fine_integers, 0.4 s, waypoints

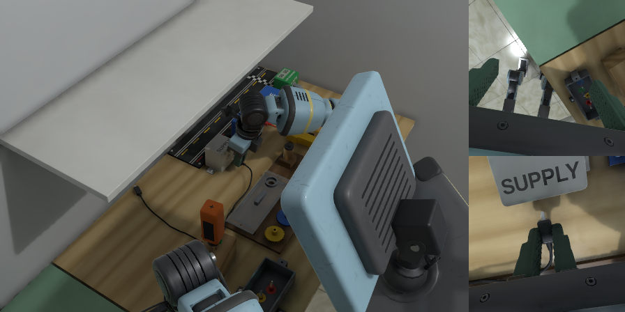R 260 -629 54, 13 -14 -98, -72 -70 1, 15. L 499 -11 277, 0 0 -100, 0 -100 0, 110. Base. Camera 528 382 1083, -17 -70 -70, -97 24 0
25999,-62906,5365,28098,-11861,2679,1472,49876,-1111,27693,31411,21,4,11000,0,0,0

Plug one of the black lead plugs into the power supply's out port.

26097,-63342,5165,28116,-11864,2700,718,49878,-1116,27690,31414,20,6,11000,-32,-5,-4
